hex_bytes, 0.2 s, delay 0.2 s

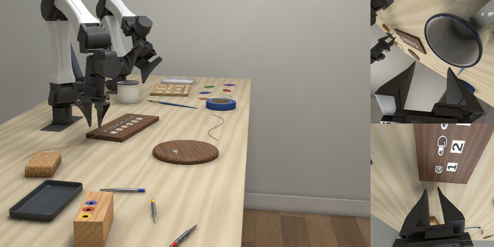R -258 383 1431, -9 99 -14, 99 8 -9, 25. L -182 324 1916, 19 60 -77, 64 52 56, 75. Camera 432, 0 26 97, 100 -1 0

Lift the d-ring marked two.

8A88717AC86D7894C29CD800800800800800800000
